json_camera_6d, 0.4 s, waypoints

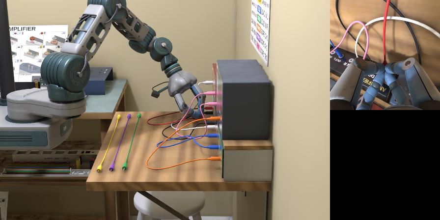R 116 12 1892, 50 86 -13, 64 -26 72, 3, tips 0 -13 155, 13 0 155, 0 8 153, -9 0 153. Base. Camera 604, -2 -96 -29
{"arm": {"position": [0.116, 0.012, 1.892], "rotation": [-0.584, 0.446, 0.678, 0.640, -0.262, 0.723], "gripper": 0.003, "thumb": [0.000, -0.013, 0.155], "index": [0.013, 0.000, 0.155], "middle": [0.000, 0.008, 0.153], "ring": [-0.009, 0.000, 0.153]}, "base": [0.000, 0.000, 0.000]}

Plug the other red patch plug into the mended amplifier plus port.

{"arm": {"position": [0.121, 0.015, 1.893], "rotation": [-0.584, 0.445, 0.679, 0.638, -0.265, 0.723], "gripper": 0.000, "thumb": [0.000, -0.005, 0.151], "index": [0.001, 0.000, 0.148], "middle": [0.000, 0.000, 0.148], "ring": [0.000, 0.000, 0.148]}, "base": [0.000, 0.000, 0.000]}
